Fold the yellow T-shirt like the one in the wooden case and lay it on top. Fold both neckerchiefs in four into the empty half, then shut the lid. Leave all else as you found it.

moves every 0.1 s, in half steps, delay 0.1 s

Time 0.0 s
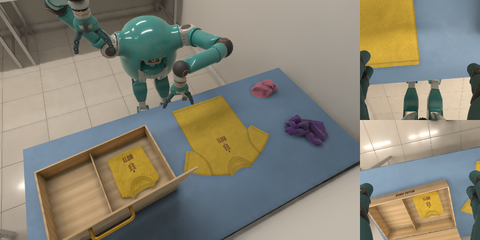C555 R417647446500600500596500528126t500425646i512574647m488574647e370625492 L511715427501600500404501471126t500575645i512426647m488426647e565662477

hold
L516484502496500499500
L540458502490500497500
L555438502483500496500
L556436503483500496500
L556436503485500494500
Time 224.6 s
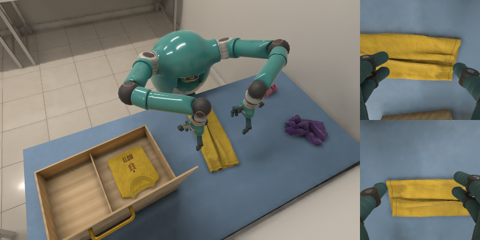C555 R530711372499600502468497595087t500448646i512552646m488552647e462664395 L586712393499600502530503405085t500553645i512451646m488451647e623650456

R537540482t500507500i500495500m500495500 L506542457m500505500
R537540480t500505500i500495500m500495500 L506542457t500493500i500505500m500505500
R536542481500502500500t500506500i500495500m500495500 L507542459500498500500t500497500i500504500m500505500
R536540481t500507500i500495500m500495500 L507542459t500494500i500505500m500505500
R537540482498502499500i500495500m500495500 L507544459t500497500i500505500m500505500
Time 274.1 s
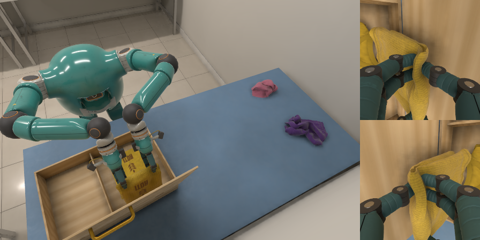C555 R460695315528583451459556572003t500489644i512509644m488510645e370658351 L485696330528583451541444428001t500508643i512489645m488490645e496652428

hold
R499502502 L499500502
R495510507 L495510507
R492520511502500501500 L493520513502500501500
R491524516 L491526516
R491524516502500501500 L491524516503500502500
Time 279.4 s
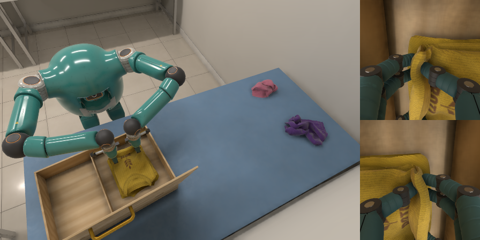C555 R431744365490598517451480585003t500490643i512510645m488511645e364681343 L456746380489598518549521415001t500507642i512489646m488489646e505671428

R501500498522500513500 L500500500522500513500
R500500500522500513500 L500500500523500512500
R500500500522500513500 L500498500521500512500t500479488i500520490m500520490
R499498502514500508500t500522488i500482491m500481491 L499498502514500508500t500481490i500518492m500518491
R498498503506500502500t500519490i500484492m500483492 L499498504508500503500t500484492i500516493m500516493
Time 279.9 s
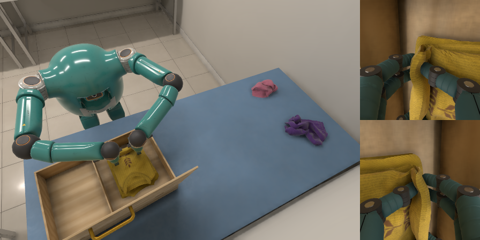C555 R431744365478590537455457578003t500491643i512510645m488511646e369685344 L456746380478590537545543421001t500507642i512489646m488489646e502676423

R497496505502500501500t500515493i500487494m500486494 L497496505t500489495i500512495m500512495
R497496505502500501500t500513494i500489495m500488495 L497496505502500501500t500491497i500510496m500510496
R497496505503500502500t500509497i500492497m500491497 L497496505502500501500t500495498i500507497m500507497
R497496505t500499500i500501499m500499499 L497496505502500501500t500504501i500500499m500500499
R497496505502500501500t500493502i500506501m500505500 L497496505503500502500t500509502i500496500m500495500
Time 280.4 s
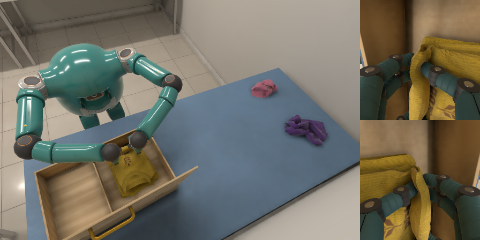C555 R430743367477589540456454577004t500490643i512510646m488512646e369685344 L455745382477589540544546423003t500508643i512488646m488488646e502676423

R497494505502500501500t500491502i500507501m500506500 L499494504t500509502i500495500m500495500
R499494504503500502500t500490502i500508501m500508501 L499496504502500501500t500511502i500492501m500492500
R499494504t500492501 L497496505502500501500t500507501i500495500m500495500
R497494505t500497500i500503500m500503500 L497494505t500504500i500497500
R497490505 L498490503t500501500
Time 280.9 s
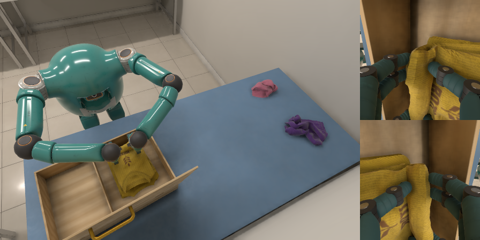C555 R430742368476588541456452576025t500478646i512520647m488520647e369685344 L455744383476588541543548424024t500521646i512481646m488480646e502676424

R498488503 L498488503i500499500m500499500
R498490503 L499488504
R499494502
L499498502
hold
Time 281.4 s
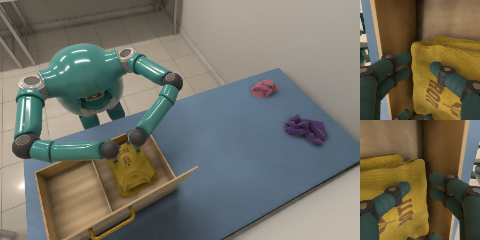C555 R429739369476588541456452576025t500478645i512520647m488520646e368684344 L454741384476588541544548424025t500522645i512480646m488479646e502674424

hold
hold
hold
R504500491497500498500t500497500i500503500m500503500 L504500491497500498500t500503500i500497500m500497500e497490500
R507498483493500495500t500496500i500505500m500505500 L508498481493500495500t500504500i500495500m500495500
R510496480490500493500t500495500i500505500m500505500 L510496480492500494500t500505500i500495500m500495500
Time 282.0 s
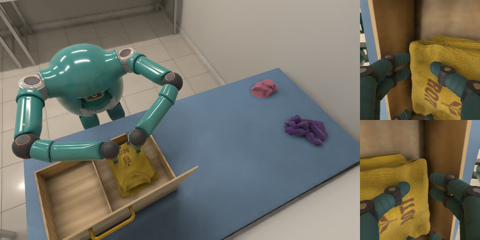C555 R430739367477589539455455577030t500476645i512522647m488523646e368683344 L455741382477589539544545423029t500524645i512477646m488477646e502673424

R511496478489500495500i500504500m500504500 L510496480489500495500i500496500
R510498480491500496500t500495500i500505500m500505500 L510498480489500495500t500505500i500495500m500495500
R510498480491500496500 L511498478489500495500
R510498480490500493500t500495500i500506500m500505500 L508498479492500494500t500505500i500495500m500494500
R511496478490500493500i500504500 L508496479492500494500m500496500
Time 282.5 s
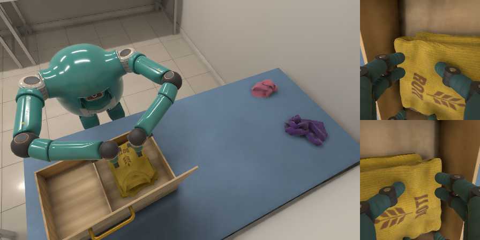C555 R433739361482594531453465581043t500470645i512529647m488529647e368681344 L458740376482593531546536419042t500530645i512471647m488471647e501671424

R510498480489500495500t500494500i500506500m500506500 L508496479489500495500t500506500i500494500m500495500
R510498480489500495500t500496500i500504500m500504500 L510498480489500495500t500504500i500496500
R511498481492500494500t500494500i500506500m500506500 L510498480490500493500t500506500i500494500m500494500
R510498480492500494500t500496500i500504500m500504500 L508498481492500494500t500504500i500496500m500496500
R508500486489500495500t500495500i500505500m500506500 L506500485491500496500t500505500i500494500m500494500
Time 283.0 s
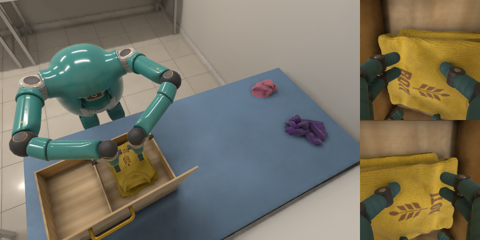C555 R435738356487597523452474584057t500462645i512536647m488536647e368680344 L460740370487597522548526416056t500538645i512464647m488464647e500670423

R506504492489500495500m500504500 L504504491489500495500i500496500m500496500
R503506495492500494500t500495500i500505500m500505500 L505506493489500495500t500505500i500495500m500494500
R502506494492500494500 L503506495492500494500m500496500
R502506494489500495500t500494500i500506500m500505500e491490499 L505506493492498494500t500506500i500495500m500495500
R505506493489500495500t500496500i500504500 L505506493489500495500t500504500
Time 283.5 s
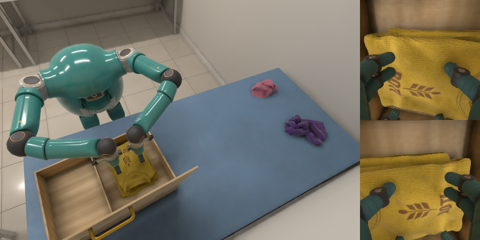C555 R437740353493599513451485586069t500456645i512542647m488542647e366678344 L461741368492599514549516414069t500544645i512458647m488457647e501669424

R505506493492500494500t500495500i500505500m500506500 L505506496489500495500t500505500i500495500m500495500
R505504493492500494500m500504500 L503506495490500493500i500496500
R503506495491498496500t500495500i500505500m500505500 L503506492492500494500t500505500i500494500m500495500
R503506495489498495500 L505506493491500496500i500496500
R505506493490500493500t500495500i500506500m500505500 L505506493489500495500t500505500i500495500m500495500
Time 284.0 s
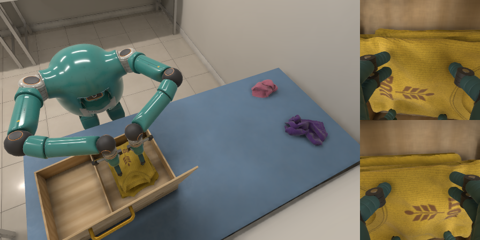C555 R438741352497600504450495586082t500450645i512549647m488549647e365677344 L463743366497600504550505413082t500550646i512451647m488451647e502668426

R505506493492500494500i500504500m500504500 L503506495492500494500m500496500
R502510497495500497500 L502508497495500497500
R500512500 L501514498
R500514500 L500516500
R500514500 L500514500
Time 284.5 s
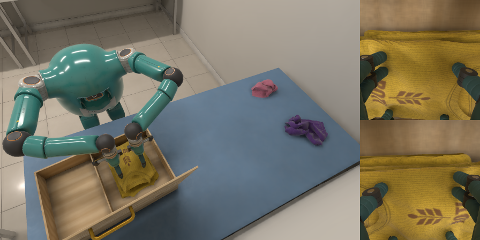C555 R439744351500600500450500587089t500447645i512552647m488552647e364678343 L463746365500600500549500413088t500553646i512448647m488448647e502669426

hold
L500502500
hold
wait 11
R500504500 L500502500
R501506498 L500504500
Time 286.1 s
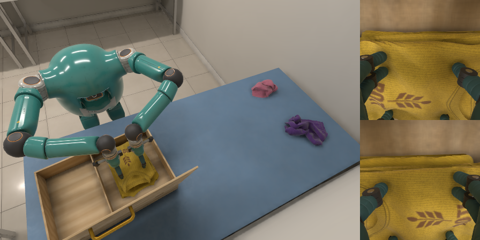C555 R439745351500600500450500587089t500446645i512552647m488552647e364679343 L463747365500600500549500413088t500553646i512448647m488448647e503669426

R501506498 L501506498
R500506497 L501506498
R501504496 L502504497
R503502492 L505502493
R505500493 L504500491e496496495
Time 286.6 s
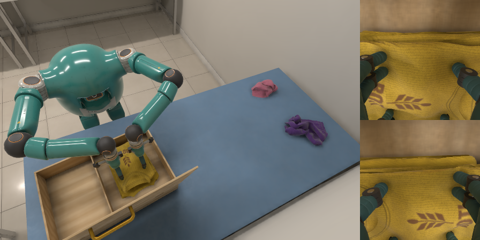C555 R439746350500600500450500587089t500447645i512553647m488553647e365680343 L464748364500600500549500413089t500553646i512448647m488447647e502670425

R505500493t500499500 L504500491e495494497
R504500491 L503500492
R504500491 L503500492
R504500491 L504500491
R506500492 L504500491
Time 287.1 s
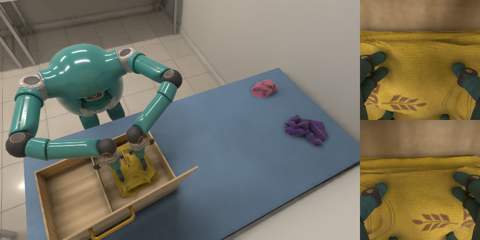C555 R440746347500600500450500587089t500446645i512553647m488553647e366680344 L465748362500600500550500413089t500553646i512447647m488447647e501670424

R506500492 L505502493
R505500493 L505500493
L503500495
R500500497t500499500
hold
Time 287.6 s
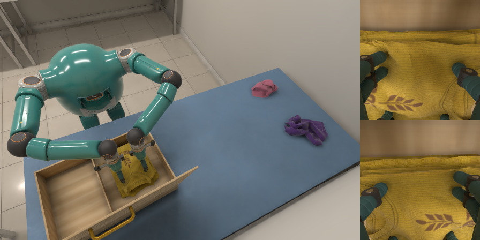C555 R441746346500600500450500587089t500446646i512553647m488553647e366680344 L466748361500600500550500413089t500553646i512447647m488447647e501670424

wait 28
Rt500500499
hold
hold
hold
Rt500500501
hold
hold
hold
hold
hold
Rt500499500
hold
hold
hold
hold
hold
hold
hold
hold
hold
hold
Rt500499499
hold
hold
hold
hold
hold
R500486500t500500501 L500486500
R500472500 L500472500
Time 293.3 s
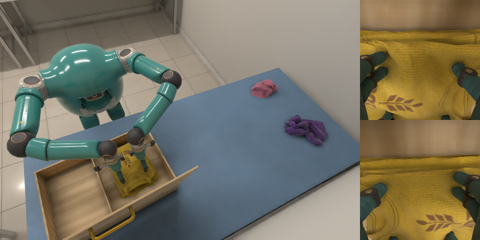C555 R441745346500600500450500587090t500445645i512553647m488553647e366679344 L466747361500600500550500413089t500553646i512447647m488447647e501670424

R502466501 L500466500
R502466501i500501500m500501500 L500464500t500501500i500499500m500499500
R499456502 L498456503
R498448506t500499500 L495448507t500502500
R496444509i500501500m500501500 L496444509i500499500
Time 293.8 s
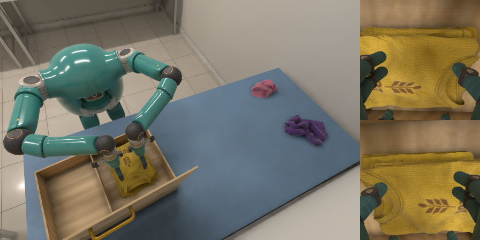C555 R441734347500600500450500587091t500445646i512553647m488553647e366674345 L465736361500600500550500413090t500554646i512447647m488447647e501665426

R494442508t500498500i500502500m500502500 L497442510t500502500i500498500m500498500
R485444504499502502500 L506444519
R476446500t500498500i500503500m500503500 L513446527t500502500i500497500m500498500
R470446498502502501500m500502500 L519446528502502501500i500498500m500498500
R467446498t500498500i500502500m500502500e472468502 L521444530t500502500i500498500m500498500
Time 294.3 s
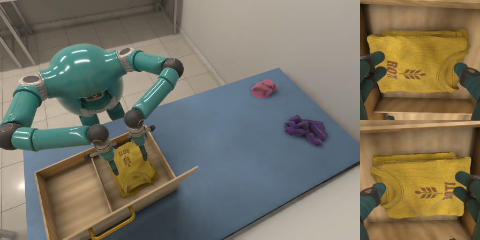C555 R436719348500600500451500587096t500443646i512556647m488556647e361666345 L468720367500600500549500413095t500557646i512444647m488444647e503658432

R470448498502502501500 L520446531502502501500i500498500m500498500
R470446498502502501500t500498500i500502500m500502500 L518446530t500503500i500497500m500498500
R470448498502502501500m500502500 L518446530502502501500t500502500i500498500m500498500
R470446498502502501500t500497500i500503500m500503500 L521446530t500502500i500498500m500497500e505476531
R470446498502502501500 L520446531503502500500m500498500e502474531
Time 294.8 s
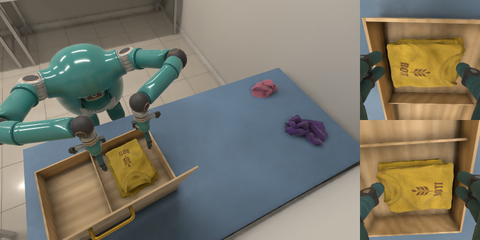C555 R427704347499600501452499588101t500441646i512558647m488558647e354659346 L473705375499600501548501412101t500560646i512442647m488442647e506652441

R470446498i500503500m500503500 L520446531t500502500i500498500m500498500
R470446498502502501500t500499500m500502500 L519444528502502501500
R471450499 L517450527
R483470500 L510468517
R494488498 L504490505
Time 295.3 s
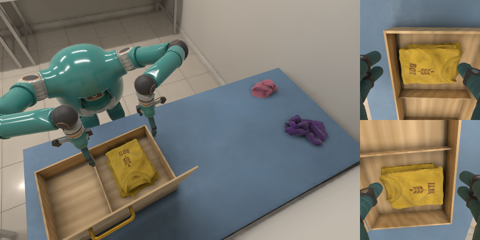C555 R420691347499600502453498588105t500439646i512561647m488561647e349654347 L477692382498600502547502412104t500561646i512440647m488440647e507648448

hold
hold
R502502501
hold
B500502500
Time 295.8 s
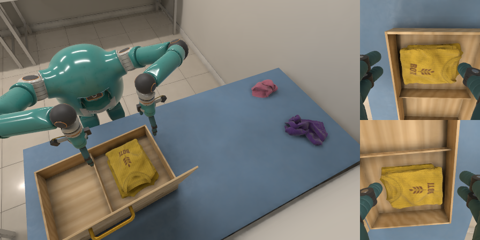C555 R420691347499600502453498588105t500439646i512561647m488561647e349654347 L478692382499600502547503412104t500561646i512440647m488440647e507648448

B501505500
B501507500
B501509500
B501510500
B501512500
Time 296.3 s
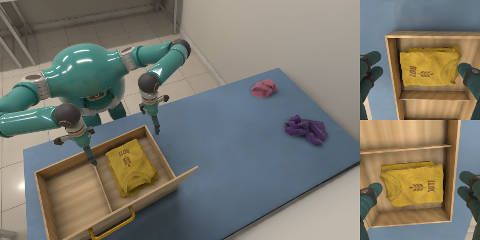C555 R423691348499600502453498588105t500439646i512561647m488561647e353654349 L481692383499600502547503412104t500561646i512440647m488440647e511648450

B502514500
B502516500
B502518500
B502519500
B502521500
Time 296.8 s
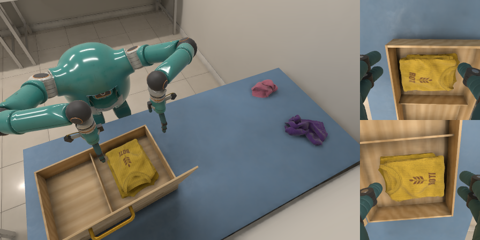C555 R432691352499600502453498588105t500439646i512561647m488561647e361654352 L489692387499600502547503412104t500561646i512440647m488440647e519648453

B503522500
B503524500
B503526500
B503527500
B503528500
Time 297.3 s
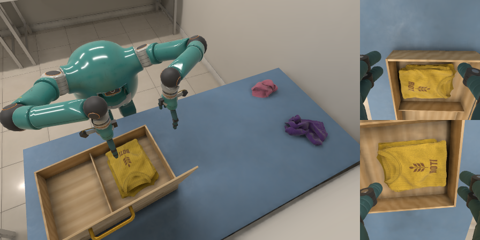C555 R444691357499600502453498588105t500439646i512561647m488561647e373654358 L502692392499600502547503412104t500561646i512440647m488440647e531648458

B504530500
B504531500
B504532500
B504533500
B504535500
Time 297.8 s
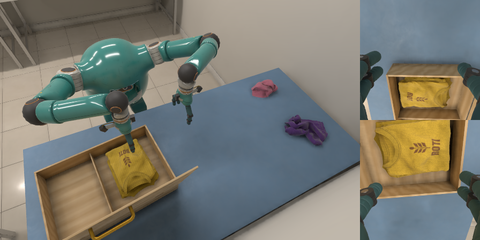C555 R460691363499600502453498588105t500439646i512561647m488561647e389654364 L518692399499600502547503412104t500561646i512440647m488440647e547648465

B504536500
B504536500
B504537500
B504538500
B505538500
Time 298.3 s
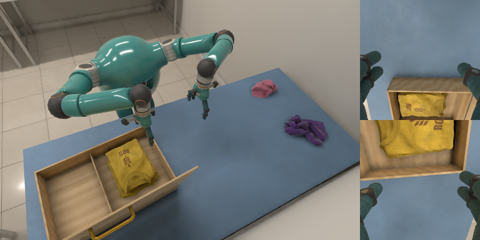C555 R478691371499600502453498588105t500439646i512561647m488561647e408654372 L536692407499600502547503412104t500561646i512440647m488440647e566648473

B505539500
B505540500
B504540500
B504541500
B505541500
